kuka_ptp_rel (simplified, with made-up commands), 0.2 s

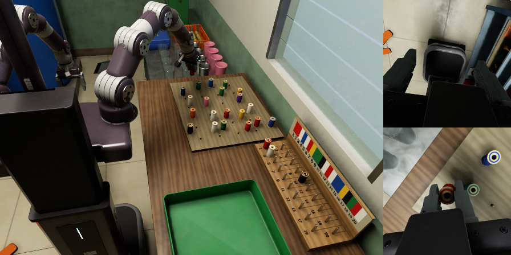R joints 40 45 18 71 0 20 0, 506 -564 126, 32 -27 -91, -64 -76 0, 25. L joints -17 55 7 82 0 36 17, 515 51 55, 0 0 -100, 0 -100 0, 94. Torso joints 768. Base. Camera -704 -254 862, 70 -19 -68, -22 -97 5

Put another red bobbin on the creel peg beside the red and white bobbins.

R: PTP_REL {A1 4.01, A2 -4.27, A3 1.66, A4 4.29, A5 0.31, A6 -1.80, A7 -0.50}
R: GRIP(21.3)
L: PTP_REL {A1 0.03, A2 0.04, A3 -0.01, A4 -0.04, A5 0.03, A6 0.02, A7 -0.05}
